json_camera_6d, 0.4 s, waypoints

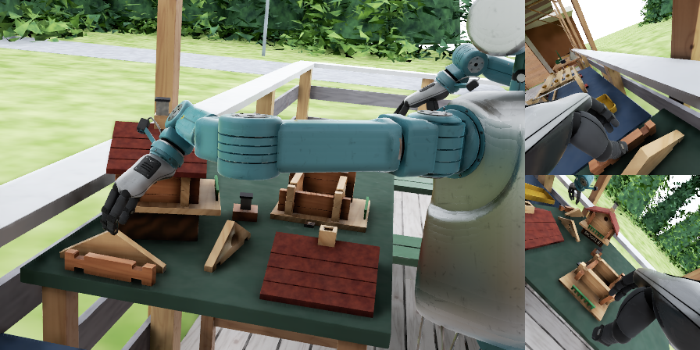R 381 -100 1510, -8 96 27, -98 -12 13, 61, tips 15 9 125, 21 85 126, 4 84 125. L -264 85 1098, -41 84 36, 33 -23 92, 28, tips 16 -25 125, 21 -68 125, 5 -68 125. Base. Camera 497, 8 -96 -27
{"right": {"position": [0.381, -0.100, 1.510], "rotation": [-0.155, 0.257, -0.954, -0.985, -0.118, 0.128], "gripper": 0.061, "thumb": [0.015, 0.009, 0.125], "index": [0.021, 0.085, 0.126], "middle": [0.004, 0.084, 0.125]}, "left": {"position": [-0.264, 0.085, 1.098], "rotation": [-0.848, -0.497, 0.182, 0.330, -0.229, 0.916], "gripper": 0.028, "thumb": [0.016, -0.025, 0.125], "index": [0.021, -0.068, 0.125], "middle": [0.005, -0.068, 0.125]}, "base": [0.000, 0.000, 0.000]}

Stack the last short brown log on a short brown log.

{"right": {"position": [0.381, -0.100, 1.510], "rotation": [-0.155, 0.256, -0.954, -0.985, -0.118, 0.128], "gripper": 0.061, "thumb": [0.015, 0.009, 0.125], "index": [0.021, 0.085, 0.126], "middle": [0.004, 0.085, 0.125]}, "left": {"position": [-0.279, 0.140, 1.102], "rotation": [-0.862, -0.495, 0.109, 0.257, -0.241, 0.936], "gripper": 0.029, "thumb": [0.016, -0.024, 0.124], "index": [0.021, -0.068, 0.125], "middle": [0.005, -0.068, 0.125]}, "base": [0.000, 0.000, 0.000]}
